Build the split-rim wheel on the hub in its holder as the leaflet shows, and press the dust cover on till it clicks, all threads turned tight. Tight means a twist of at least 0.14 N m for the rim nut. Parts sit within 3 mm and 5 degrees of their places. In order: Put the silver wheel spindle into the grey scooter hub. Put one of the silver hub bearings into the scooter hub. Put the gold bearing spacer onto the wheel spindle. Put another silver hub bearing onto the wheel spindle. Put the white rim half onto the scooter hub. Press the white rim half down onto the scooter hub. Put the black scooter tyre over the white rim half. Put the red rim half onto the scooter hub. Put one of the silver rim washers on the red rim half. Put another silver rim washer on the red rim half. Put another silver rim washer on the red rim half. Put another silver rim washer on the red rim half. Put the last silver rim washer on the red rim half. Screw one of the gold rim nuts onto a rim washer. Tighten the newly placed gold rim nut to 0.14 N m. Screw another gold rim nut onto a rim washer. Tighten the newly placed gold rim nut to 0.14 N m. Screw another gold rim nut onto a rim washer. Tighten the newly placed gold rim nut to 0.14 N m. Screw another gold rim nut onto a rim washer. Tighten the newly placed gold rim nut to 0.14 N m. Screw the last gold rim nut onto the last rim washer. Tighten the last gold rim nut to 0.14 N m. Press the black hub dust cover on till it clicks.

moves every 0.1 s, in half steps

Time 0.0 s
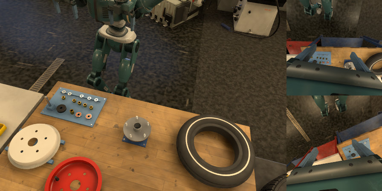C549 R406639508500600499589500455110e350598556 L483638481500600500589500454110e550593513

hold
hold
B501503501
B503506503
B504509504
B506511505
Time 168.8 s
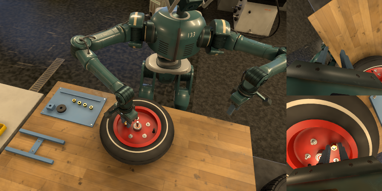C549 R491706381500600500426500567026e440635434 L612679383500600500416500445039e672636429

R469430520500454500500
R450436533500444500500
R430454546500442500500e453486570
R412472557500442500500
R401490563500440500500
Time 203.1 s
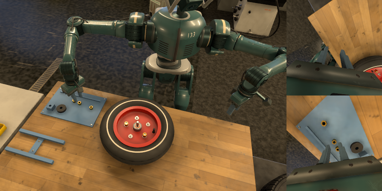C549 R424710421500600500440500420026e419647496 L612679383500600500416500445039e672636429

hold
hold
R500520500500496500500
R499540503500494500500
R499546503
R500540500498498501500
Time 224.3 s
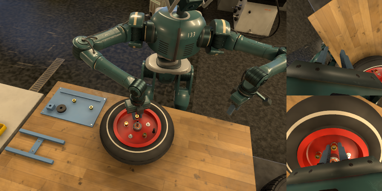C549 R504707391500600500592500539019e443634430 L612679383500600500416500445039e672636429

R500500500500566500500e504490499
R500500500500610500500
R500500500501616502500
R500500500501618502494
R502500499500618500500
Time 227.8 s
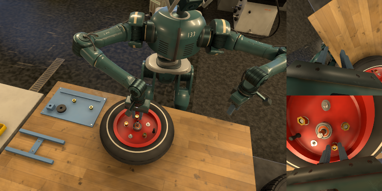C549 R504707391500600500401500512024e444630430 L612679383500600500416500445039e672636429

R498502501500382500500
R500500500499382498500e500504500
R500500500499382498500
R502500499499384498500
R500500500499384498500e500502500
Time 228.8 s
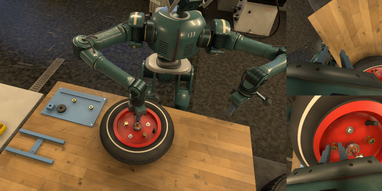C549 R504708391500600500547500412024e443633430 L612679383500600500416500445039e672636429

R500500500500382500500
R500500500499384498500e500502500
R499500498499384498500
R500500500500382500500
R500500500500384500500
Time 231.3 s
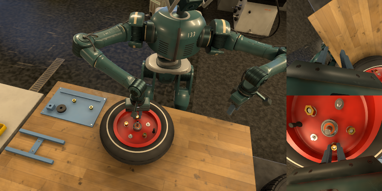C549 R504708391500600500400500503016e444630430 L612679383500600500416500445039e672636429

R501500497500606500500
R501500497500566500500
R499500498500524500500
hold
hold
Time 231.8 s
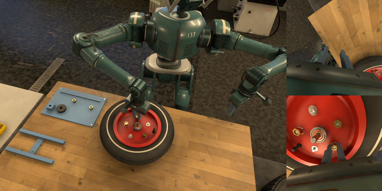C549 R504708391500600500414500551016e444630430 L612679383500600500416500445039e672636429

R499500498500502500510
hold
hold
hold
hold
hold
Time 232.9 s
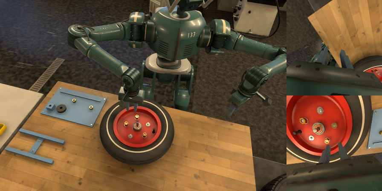C549 R497695393500600500402500520026e438625438 L612679383500600500416500445039e672636429

R405472536500436500500e437512586
R389488540500436500500e436526599
R380496543500434500500e441536608
R378504546500434500500e454538608
R382512544500436500500
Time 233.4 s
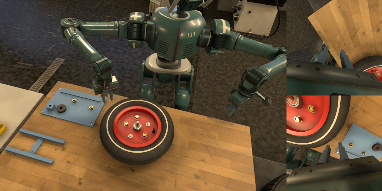C549 R464692406501600499410500456026e422632465 L612679383500600500416500445039e672636429

R390528542501436502500
R398544536501438502500
R415562530501442502500
R440574522500448500500
R466562512500462500500
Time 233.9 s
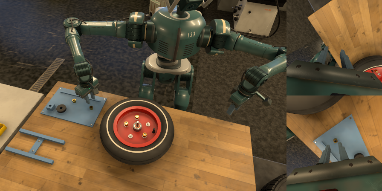C549 R442706414501600500445501417026e419643485 L612679383500600500416500445039e672636429

R485542505500474500500
R494522502
hold
hold
hold
hold
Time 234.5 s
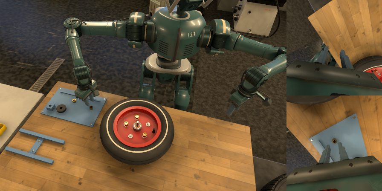C549 R441710414501600500451501413026e419644485 L612679383500600500416500445039e672636429

R501520497500502500500
R501540497500506500500
R501548497
R499542498
R500534500
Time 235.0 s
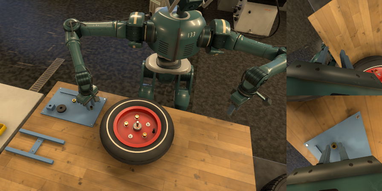C549 R441719414501600500449501414026e419644483 L612679383500600500416500445039e672636429

R500526500
R500516500
hold
R501502502500502500500
R501502502500502500474
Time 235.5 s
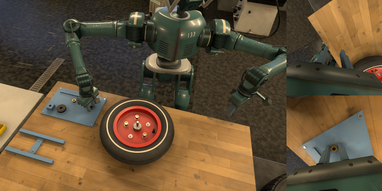C549 R441723414500600500449500414025e419644482 L612679383500600500416500445039e672636429

R501502502500500500500
hold
hold
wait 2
R502468499
R507432495500496500500
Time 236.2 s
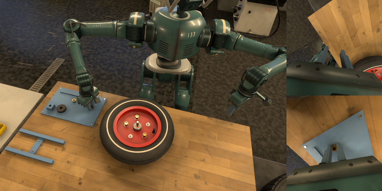C549 R441720414500600500449500414016e419644483 L612679383500600500416500445039e672636429

R517404483500470500500
R530392472500438500500
R548402457500416500500
R563422445500406500500e513458423
R578446432501400502500e522448403
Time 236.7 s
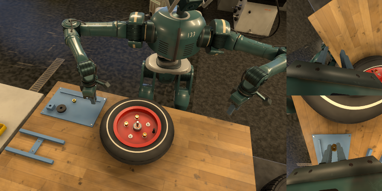C549 R449697407500600500495500400016e420638473 L612679383500600500416500445039e672636429

R586468425500400500500
R594486418500398500500
R597494414499400498500
R597500416499402498500
R597504414497400499500
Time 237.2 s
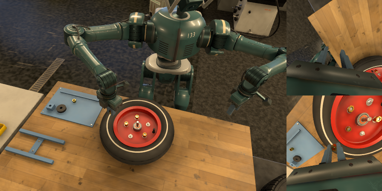C549 R476691383500600501583501444016e433629444 L612679383500600500416500445039e672636429

R591512421497400499500e574496410
R579522429497402499500
R561536444497410499500
R542546462497422499500
R522546479498440501500
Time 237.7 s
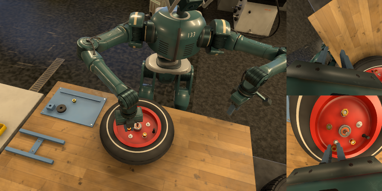C549 R495697367500600500598500520016e450633425 L613679383500600500416500445039e672636429

R509536490500462500500
R501520497500482500500
hold
hold
hold
R499500498
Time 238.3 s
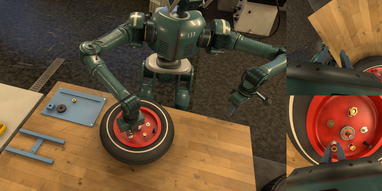C549 R497703365500600500590500544016e451636423 L612679383500600500416500445039e672636429

hold
hold
hold
R499510503
R499520503
R498524501
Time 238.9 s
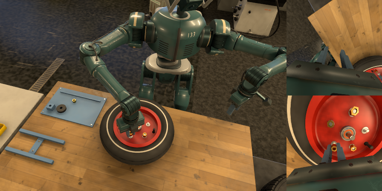C549 R497705365500600500590500543016e451637423 L612679383500600500416500445039e672636429

R498518501
R500510500
hold
hold
R500504500500546500506
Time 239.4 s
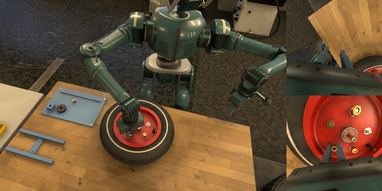C549 R497707365500600500592500540016e451638423 L612679383500600500416500445039e672636429

R500502500500592500500e502490499
R500502500500612500500
R502502499500612500500
R500502500500612500500
R500502500500610500500
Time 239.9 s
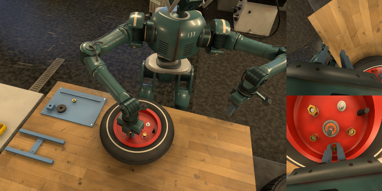C549 R497707365500600500582500442016e452636423 L612679383500600500416500445039e672636429

R500502500500614500500e504488499
R500502500503612501500
R500502500503612501500
R500502500500614500500
R500502500500612500500
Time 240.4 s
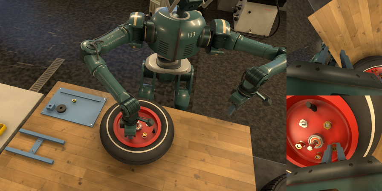C549 R497707365500600500501500400016e452634423 L612679383500600500416500445039e672636429

R500502500502612499500
R500502500501612502500e506488498
R500500500501610502500
R500500500502612499500
R500500500502614499500
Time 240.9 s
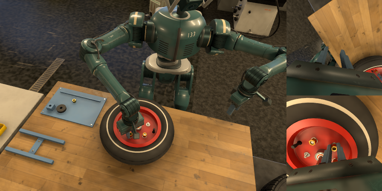C549 R497707365500600500409500458016e453632423 L612679383500600500416500445039e672636429

R500500500503614501500
R500500500503612501500e509486497
R500500500503612501500
R500500500501610502500
R500500500501612502500
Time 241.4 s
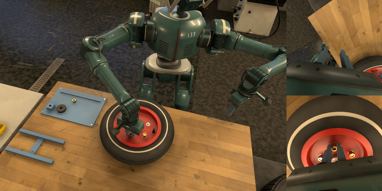C549 R497707365500600500418500557016e454629422 L612679383500600500416500445039e672636429

R500500500501614502500
R500500500501612502500e508484499
R500500500501610502500
R500500500501612502500
R500500500501604502500
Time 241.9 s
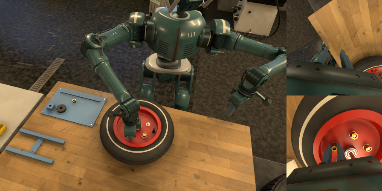C549 R497707365500600500509500600016e456626422 L612679383500600500416500445039e672636429

R500500500501566502500
hold
R500500500500504500500
hold
hold
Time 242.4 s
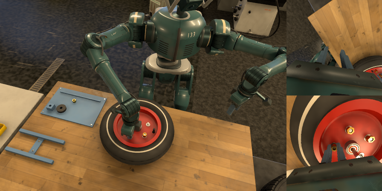C549 R497707365500600500528500596016e457625422 L612679383500600500416500445039e672636429

R500500500499452498510
R500500500499402498508
R500500500500382500500e496512499
R500498500500382500500
R502500499500382500500
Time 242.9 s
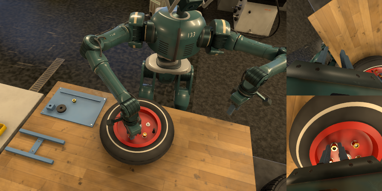C549 R497707365500600500443500582024e455627422 L612679383500600500416500445039e672636429

R500500500499382498500
R500500500499382498500e494508502
R500500500499382498500
R500498500498384501500
R498498501498384501500
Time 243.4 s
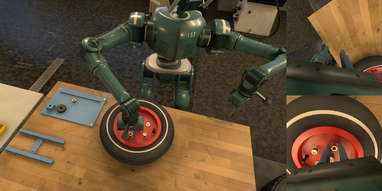C549 R497707365500600500401500487024e454630423 L612679383500600500416500445039e672636429

R500500500499382498500
R502500499499382498500e498504501
R500500500500384500500
R500498500500384500500
R500500500500382500500
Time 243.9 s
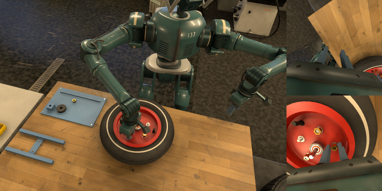C549 R497707365500600500466500406024e453633423 L612679383500600500416500445039e672636429

R500500500499382498500
R500500500499384498500
R500498500499382498500e498504501
R500500500500382500500
R500500500498382501500
